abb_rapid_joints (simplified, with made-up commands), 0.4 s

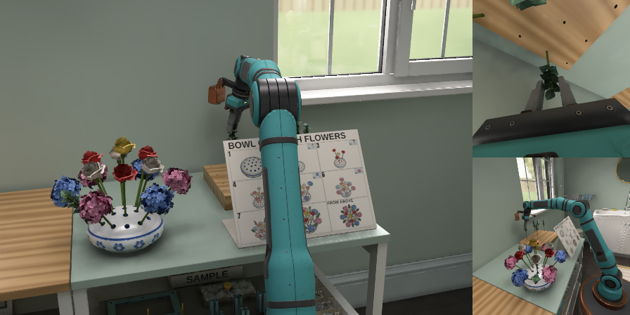R joints -6 23 70 14 76 -57, 934 139 958, 14 26 -96, -87 49 0, 28. Base. Camera -901 122 1423, 95 0 -30, 0 -100 -1
MoveAbsJ [-5.7,22.9,69.9,14.3,76.5,-57.5], v10, fine, tool0;
g_MoveTo 28.5;
Set_base [0.0,0.0,0.0];

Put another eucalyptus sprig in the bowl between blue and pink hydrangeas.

MoveAbsJ [-6.5,22.7,64.1,13.5,82.2,-54.6], v150, fine, tool0;
g_MoveTo 24.6;
Set_base [0.1,-0.2,0.0];
